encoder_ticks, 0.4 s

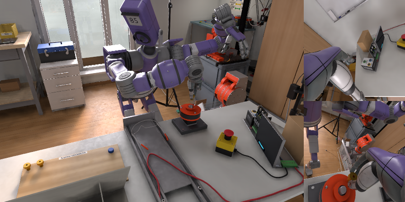R joints 125 10 -73 82 120 -88 -58, 433 97 175, 0 0 -100, -69 73 0, 19, tips 15 31 125, 24 65 125, 6 65 125, -10 43 55. L joints 151 82 -61 119 89 -116 51, 380 372 335, 0 0 -100, -94 -34 0, 96, tips 15 12 123, 21 -106 124, 4 -106 125, -13 -107 122. Torso joints 295. Base. Camera 1212 -469 688, -79 35 -50, 41 91 -1
3474,2166,1218,2980,3417,1049,1391,19,15,31,125,24,65,125,6,65,125,-10,43,55,3771,2978,1356,3403,3063,731,2627,96,15,12,123,21,-106,124,4,-106,125,-13,-107,122,295,0,0,2048

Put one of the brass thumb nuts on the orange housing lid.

3450,2119,1203,2952,3388,1066,1375,5,16,42,122,23,59,124,6,59,123,-10,42,56,3771,2979,1356,3404,3063,733,2627,96,15,12,123,21,-106,124,4,-106,125,-13,-107,122,295,0,0,2048
